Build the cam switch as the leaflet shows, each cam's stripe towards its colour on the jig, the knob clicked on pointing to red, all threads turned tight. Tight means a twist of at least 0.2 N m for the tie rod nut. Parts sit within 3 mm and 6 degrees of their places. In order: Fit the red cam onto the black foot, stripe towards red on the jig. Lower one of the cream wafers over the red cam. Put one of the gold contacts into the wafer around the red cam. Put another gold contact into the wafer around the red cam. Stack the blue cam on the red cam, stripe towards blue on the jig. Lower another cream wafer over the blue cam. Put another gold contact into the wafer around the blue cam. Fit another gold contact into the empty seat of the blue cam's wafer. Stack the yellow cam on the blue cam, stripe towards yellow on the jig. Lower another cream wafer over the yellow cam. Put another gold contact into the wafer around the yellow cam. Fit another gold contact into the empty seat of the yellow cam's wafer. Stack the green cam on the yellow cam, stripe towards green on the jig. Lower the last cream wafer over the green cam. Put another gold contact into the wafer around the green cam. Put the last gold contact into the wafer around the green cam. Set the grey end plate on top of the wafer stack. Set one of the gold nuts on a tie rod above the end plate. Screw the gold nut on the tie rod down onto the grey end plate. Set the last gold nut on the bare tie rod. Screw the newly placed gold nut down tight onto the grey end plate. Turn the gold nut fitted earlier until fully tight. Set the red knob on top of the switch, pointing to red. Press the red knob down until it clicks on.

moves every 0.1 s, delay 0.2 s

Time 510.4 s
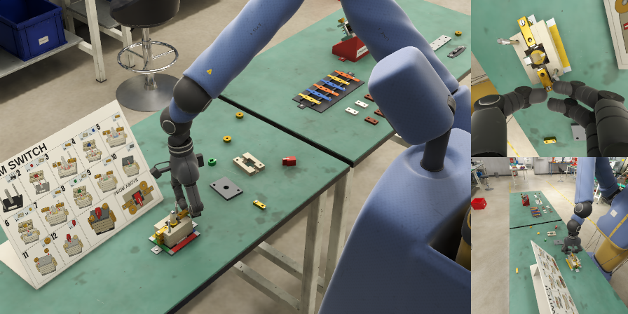C538 R470795569510599490464513592002t500485659i515513661m485507659e548638602

R499501499502500502500e500507510
R500501497503500503500e499504504
R499501495503500503500
R500501497503500502500
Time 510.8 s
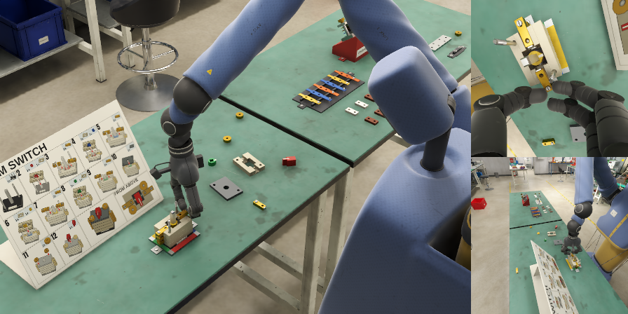C538 R470796570508599491464511593002t500485659i515513661m485507659e548640605

R502501500502500502500
R502501500501500502500
R501502499501500502500
R500501498
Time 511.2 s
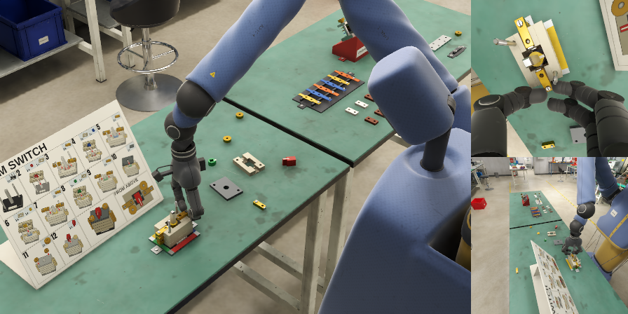C538 R470797570505600495464507593002t500485659i515513661m485507659e548639605

hold
hold
R500499499i500495498
R501499500t500501499i500498499
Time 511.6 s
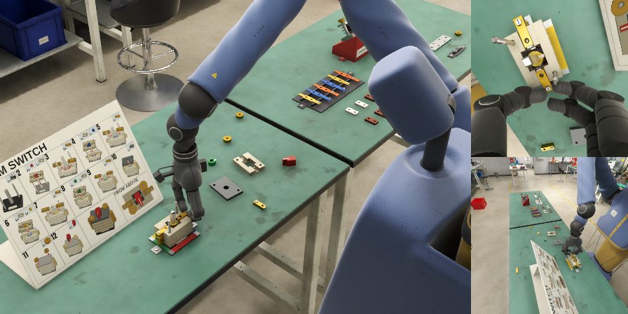C538 R470797569503600495464506593002t500485659i515513661m485507659e548639605

R502498501t500499500i500501500
R503496501t500498500i500502500m500502500
R503491502t500497500i500504500m500504500
R503485502t500492500i500508500m500511501
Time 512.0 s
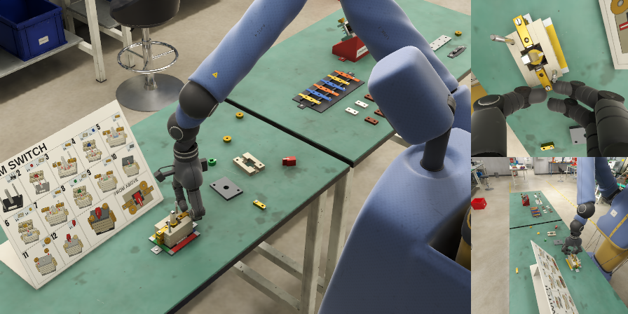C538 R470797570503600495464506593003t500485659i515513661m485507659e549639605

R502483501500501500500t500488500i500512500m500517501
R501482500500504499500
R500478501500512499500
R500473503501521500500t500499499m500504500
